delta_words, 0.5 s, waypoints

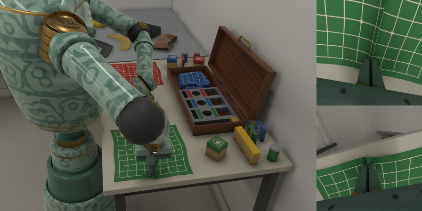R -7 724 678, 0 100 -1, -99 0 -15, 3. L -40 723 897, 0 100 0, -99 0 -16, 3. Base. Camera 1537, 1 56 83, 100 -1 0

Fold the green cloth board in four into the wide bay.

R up 52 near 1 ccw 1 open 2 L up 52 near 1 tipaway 0 open 3
